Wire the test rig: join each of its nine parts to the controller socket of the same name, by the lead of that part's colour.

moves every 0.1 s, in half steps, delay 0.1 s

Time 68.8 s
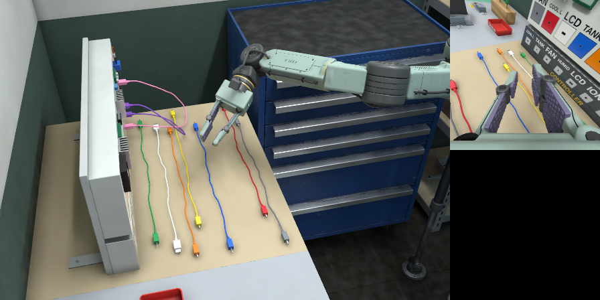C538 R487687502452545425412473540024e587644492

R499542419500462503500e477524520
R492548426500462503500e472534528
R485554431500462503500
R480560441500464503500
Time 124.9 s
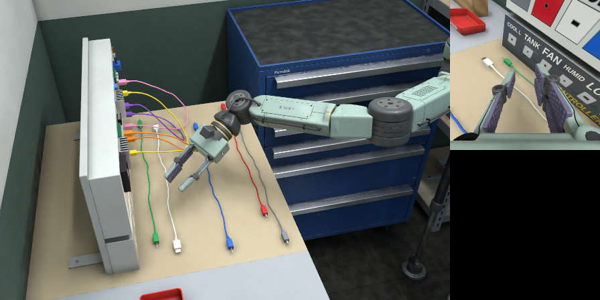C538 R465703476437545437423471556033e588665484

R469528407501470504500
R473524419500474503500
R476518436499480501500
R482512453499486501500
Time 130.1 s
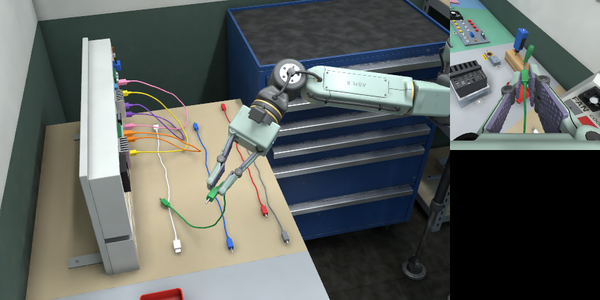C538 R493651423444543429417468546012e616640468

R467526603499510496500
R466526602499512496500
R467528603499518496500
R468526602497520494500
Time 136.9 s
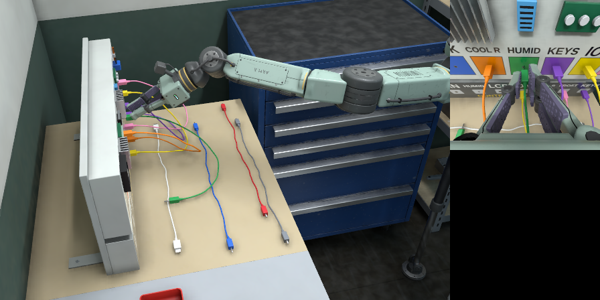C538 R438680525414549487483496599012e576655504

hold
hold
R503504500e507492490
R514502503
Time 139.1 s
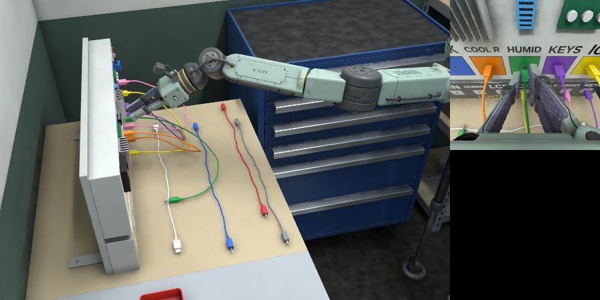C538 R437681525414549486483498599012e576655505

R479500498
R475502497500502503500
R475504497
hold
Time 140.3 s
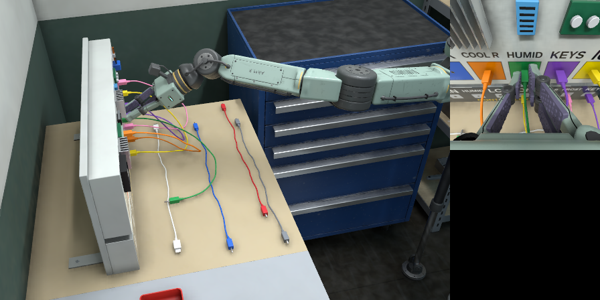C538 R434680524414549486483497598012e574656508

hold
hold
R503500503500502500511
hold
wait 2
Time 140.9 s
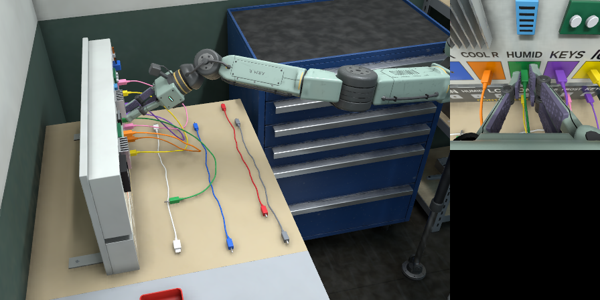C538 R435680525414549487484497599019e575656508

hold
hold
R513492501
R535476504
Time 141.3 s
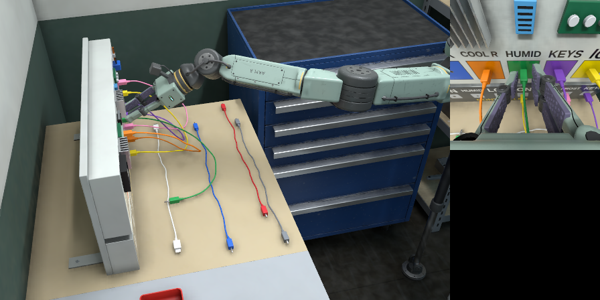C538 R435680524414549487484497599023e575656508

R559466500504498501500
R579472495508496503500
R591488481514496503500
R595504462520496503500
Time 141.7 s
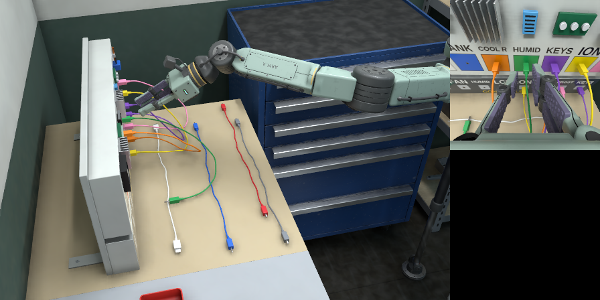C538 R447675524413548487482494598023e582650496

R584518440521494504500
R564530420520494506500e572520420
R541544408520494506500e565532432
R527556403518496504500
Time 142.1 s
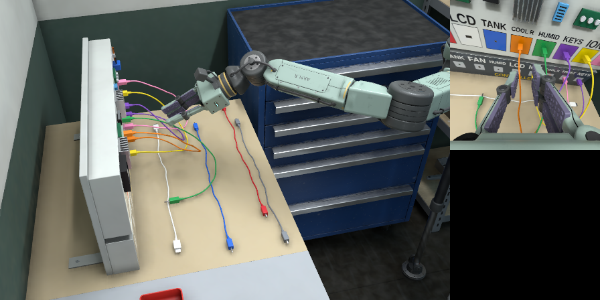C538 R465679510412546491479478595023e601653473

R515564410513496504500
R507578417508496503500
R503586429507498501500
R499584445e513548487
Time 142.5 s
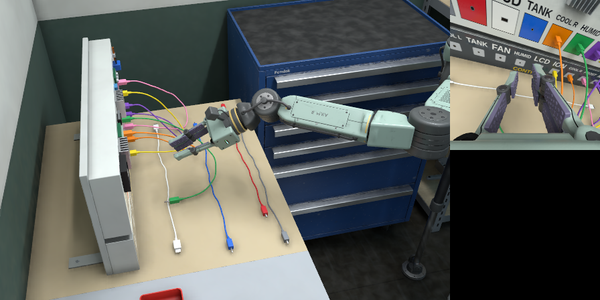C538 R468691493411544492477470592023e607662467

R496572459e506540494
R496560473e500534497
R497538483
hold
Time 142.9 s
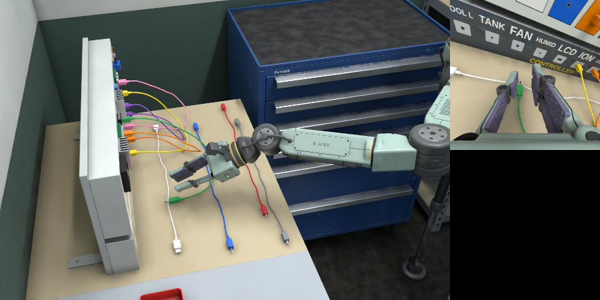C538 R467707484411544493477468592023e609672465

R500502497
hold
hold
R499520507500502500500
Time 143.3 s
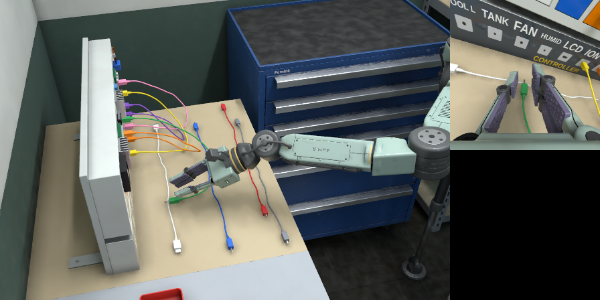C538 R467709483411544493477468592023e609673465

R497536511500504500500
R496542513500504500500
R496534510
R499528510
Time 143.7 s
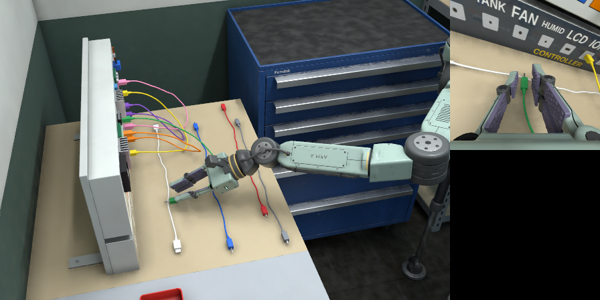C538 R466717485411544495479468592023e608679466

R499524507e500510503
R499516504e497504503
Re499502501
hold
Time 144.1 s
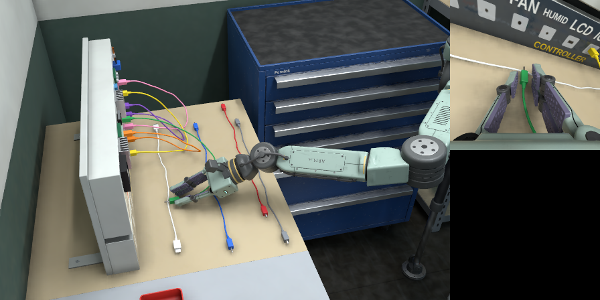C538 R466720486410544495479468592023e608680466

hold
R500500500500502500477
hold
hold
hold
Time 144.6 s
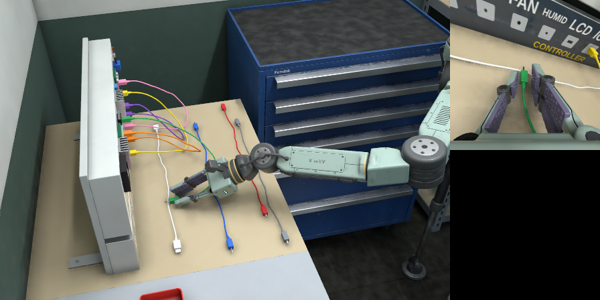C538 R466720487410544496480468593018e608680466

hold
hold
hold
hold
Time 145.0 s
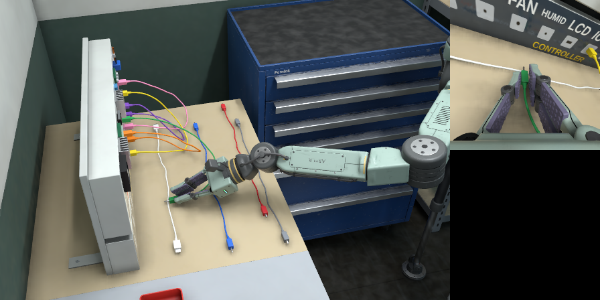C538 R466720487410544496480468593013e608680466

hold
hold
R503482492
R503458492499500499500
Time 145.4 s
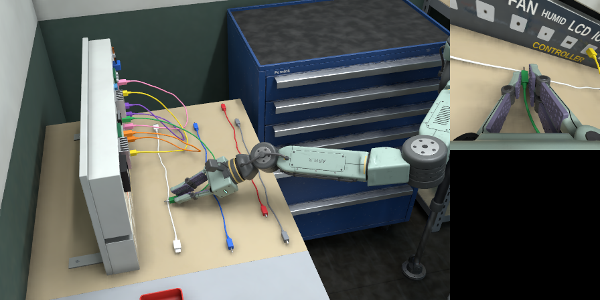C538 R466720487410544496480468593012e608680466

R497440514493504499500
R487440544490506499500
R469456551490506499500e462456527
R453474538490506499500
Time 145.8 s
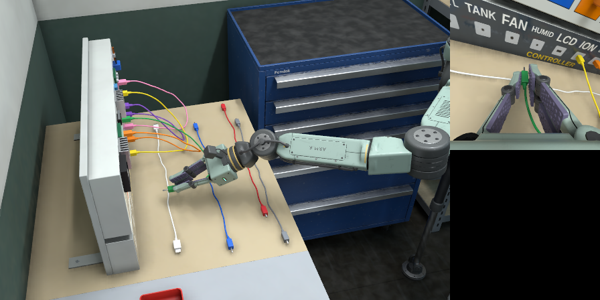C538 R465708491411545496482473595012e604670468

R445492515
R445504498
R453514490
R463514491
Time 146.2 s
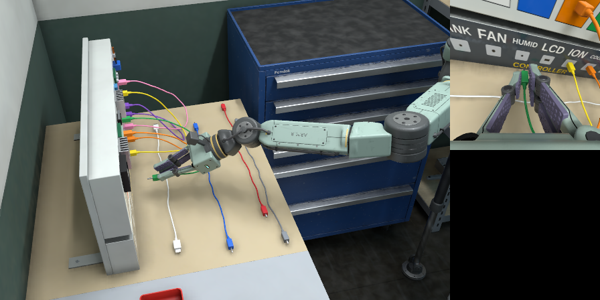C538 R454707494411545496484476596012e596668475

R479510493
hold
hold
R500500500
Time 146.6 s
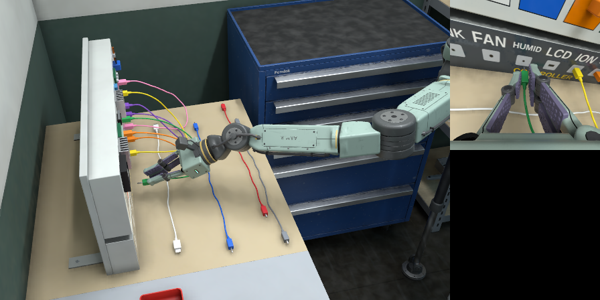C538 R449709493411545496484476596012e592669478

hold
R492500500496500499500
R483500497492500500500
R480498497492498500500
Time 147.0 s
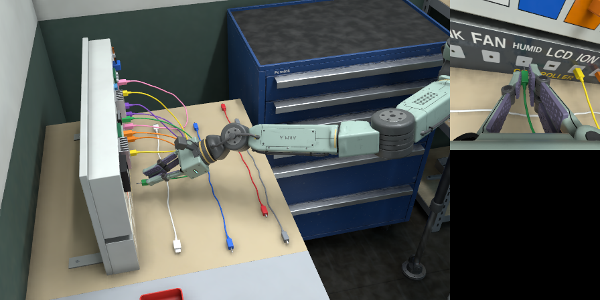C538 R448709492411545495484478596012e592669479

R484500499
R487500499497500500500
R489500497
Re493492507
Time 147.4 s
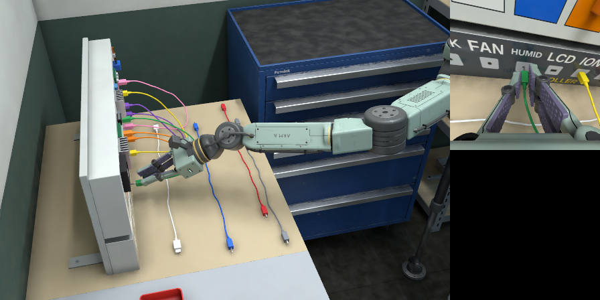C538 R445708492411545493484481597012e588669483

R496500499
hold
hold
R500500500
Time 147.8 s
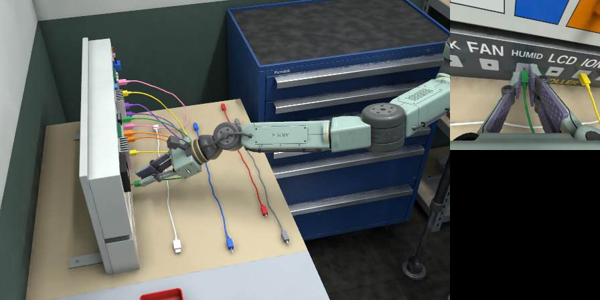C538 R444709492411545493483482597012e588668484

R496500499
R486502497
R477502497
R473504496500498503500
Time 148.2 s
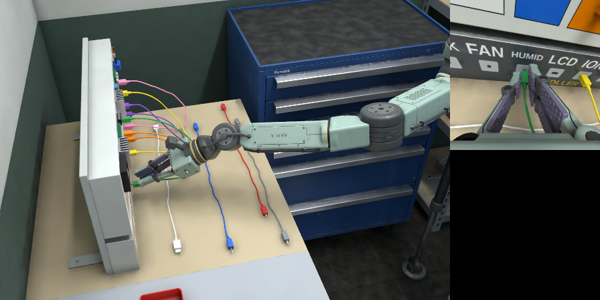C538 R442709491411545493483482597012e586669486

R476504496
R483504497
hold
R484504499
hold
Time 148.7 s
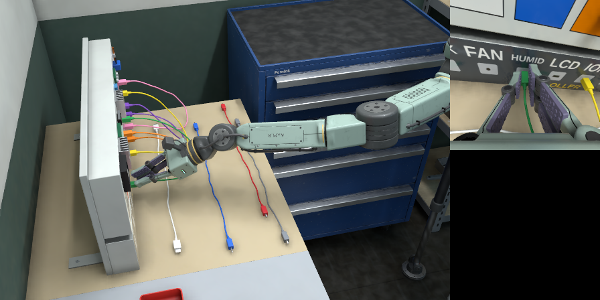C538 R441709491411545493483481597012e585669487

R487504499
R497502500499500501500
R503500500500502500500
R504500501
R501500501500500500500
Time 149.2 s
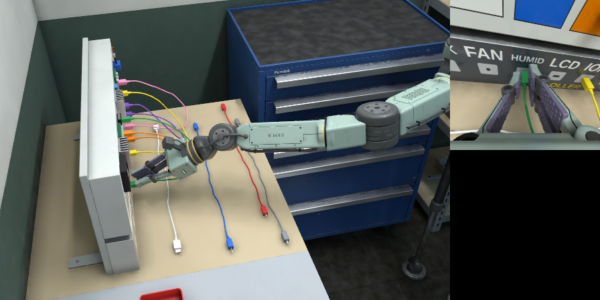C538 R441709491411545493483482597012e585669487

hold
hold
R503500500500500500519
hold
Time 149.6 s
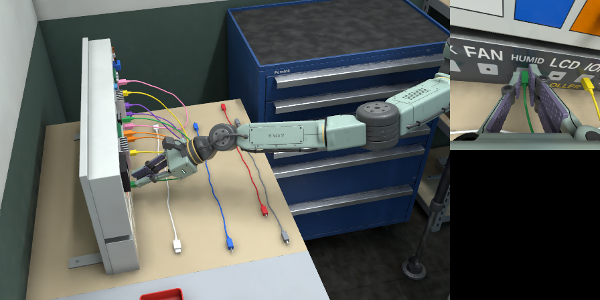C538 R441709491411545493483482597012e585669487

hold
hold
hold
hold
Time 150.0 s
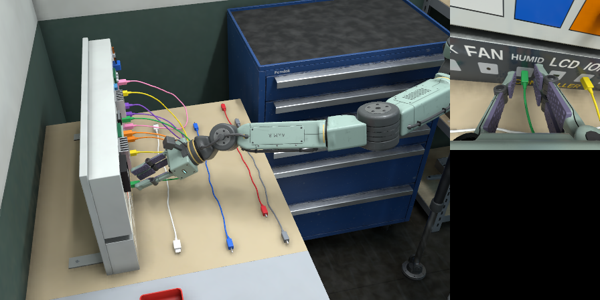C538 R442709491411545493483482597031e586669486

R510492501
R531476503
R554460506
R571456509
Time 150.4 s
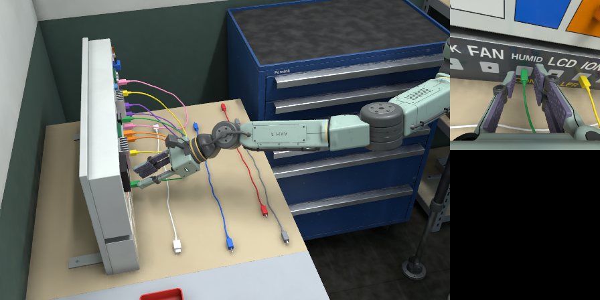C538 R446705492411545493483482597031e591665480

R583456513e568462441
R592456513501502499500e574458444
R589460499501498499500e574466449
R564478462501490499500e560480463
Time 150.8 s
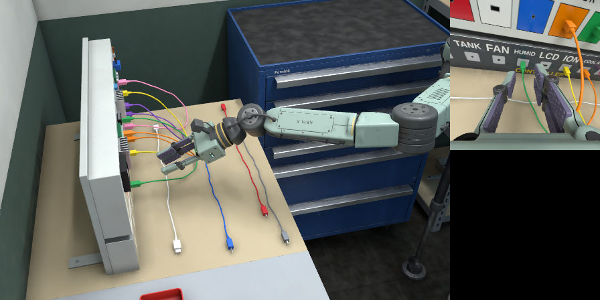C538 R462697494411545493483482597031e602660471

R541496437503482500500
R526512432504472501500
R517522441504464501500
R514528449504460501500
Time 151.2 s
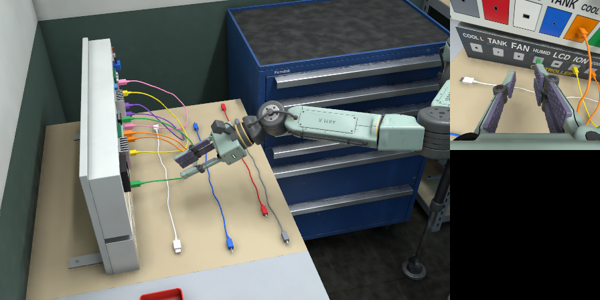C538 R472695483412545483471480594031e611659465

R514526452504460501500e484520507
R514524452504460501500e482516510
R513524453501460501500e473516515
R510526456501460501500
